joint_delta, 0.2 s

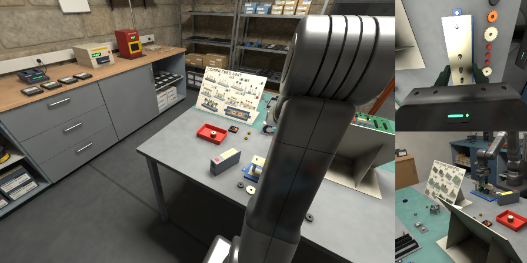R joints -11 24 100 0 56 -79, 465 14 97, 0 0 -100, -100 -1 0, 52. Torso joints 419. Base. Camera -96 47 625, 67 42 -61, 53 -85 0

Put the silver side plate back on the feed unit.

R500500500499500500514 B500500500
